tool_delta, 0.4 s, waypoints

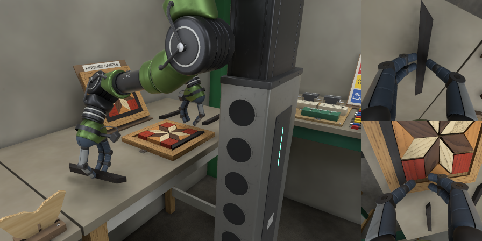R 38 356 1001, -12 99 9, -77 -15 62, 25, tips 0 -21 146, 12 21 147, -12 21 147. L -241 377 641, 0 100 0, -41 0 -91, 15, tips 0 16 145, 12 -16 146, -12 -16 146. Base. Camera 426, 0 34 94, 100 1 0

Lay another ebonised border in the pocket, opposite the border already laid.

R337527504500499500501t500500500i500500500m500500500 L481368471522495451485t500492497i500505498m500507498 B500500500
